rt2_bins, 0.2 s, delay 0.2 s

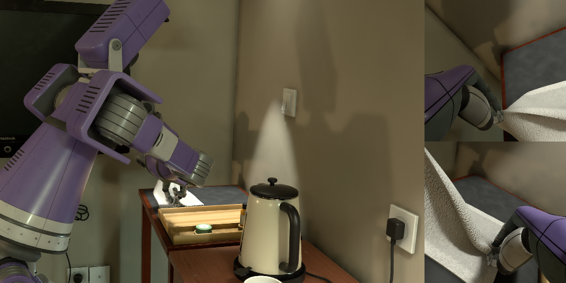R 454 215 22, 10 19 -98, 98 -20 7, 0, tips 17 37 121, 17 57 123, 6 44 70, -10 40 62. L 515 382 145, -8 0 -100, -100 -5 8, 0, tips 15 -37 124, 17 -52 124, 7 -45 62, -10 -43 56. Base. Camera -378 -1184 531, 57 80 -18, 82 -57 4

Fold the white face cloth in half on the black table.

0 130 128 128 128 128 128 254 128 130 129 128 127 128 128 128 127 128 129 127 128 128 128 128 128 128 255 128 128 128 128 128 128 128 128 128 128 128 128 128 128 128
